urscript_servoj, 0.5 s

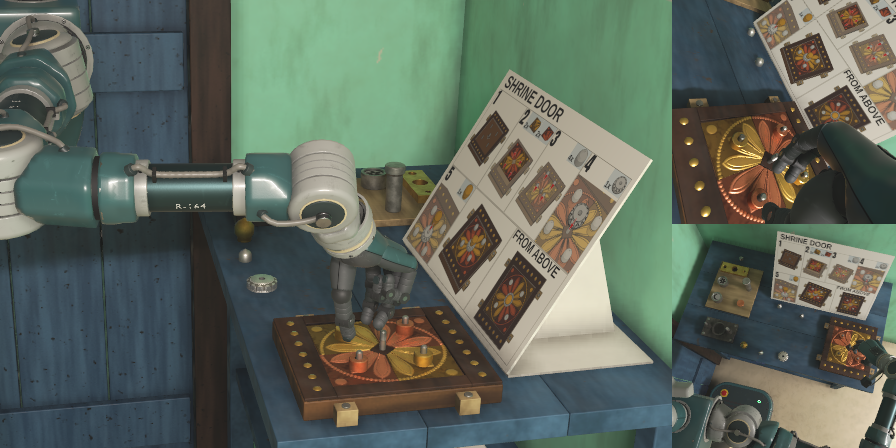R joints 102 103 -100 92 117 -68 -55, 384 -512 84, -1 0 -100, 78 62 0, 29, tips 17 25 124, 24 70 125, 6 68 125, -10 42 57, -22 41 52. Torso joints 592. Base. Camera 45 -1595 653, 25 89 -37, 97 -26 3
servoj([1.7766, 1.8047, -1.7533, 1.5987, 2.0389, -1.1934, -0.9669])
rq_move(178)
set_thumb([0.017, 0.025, 0.124])
set_index([0.024, 0.070, 0.125])
set_middle([0.006, 0.068, 0.125])
set_ring([-0.010, 0.042, 0.057])
set_little([-0.022, 0.041, 0.052])
set_torso([0.592])
set_base([0.000, 0.000, 0.0000])

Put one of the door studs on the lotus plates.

servoj([1.7536, 1.7896, -1.6158, 2.0673, 1.6443, -1.0656, -0.0783])
rq_move(173)
set_thumb([0.015, 0.024, 0.124])
set_middle([0.006, 0.070, 0.126])
set_ring([-0.010, 0.039, 0.064])
set_little([-0.021, 0.039, 0.060])
set_base([0.000, 0.000, 0.0007])
